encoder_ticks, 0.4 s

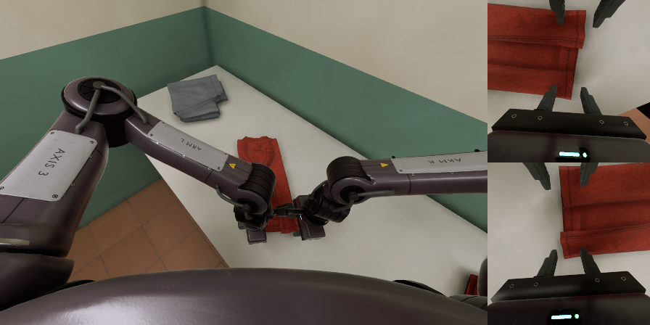R joints 95 55 -124 135 -58 -21 67, 305 -165 47, 8 12 -99, 99 10 9, 45. L joints 91 5 -113 116 -66 -17 114, 298 -40 47, 10 -9 -99, -99 -10 -9, 46. Torso joints 737. Base. Head 0 54. Camera 128 -2 638, 58 0 -81, 0 -100 0
3125,2670,642,3582,1388,1807,2809,45,3083,2103,760,3369,1302,1860,3347,46,737,0,0,2048,2048,2667

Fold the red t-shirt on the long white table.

3120,2666,641,3579,1391,1804,2808,45,3080,2104,758,3368,1305,1857,3345,46,737,0,0,2048,2048,2666
